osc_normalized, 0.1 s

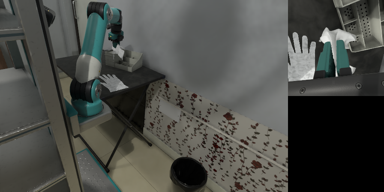R 649 281 929, 13 25 -96, 98 13 17, 7. Camera -41 -744 1251, 60 62 -51, 74 -67 5

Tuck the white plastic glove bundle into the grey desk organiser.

[0.145, 0.032, -0.004, 0.017, -0.041, 0.024, 0.91]
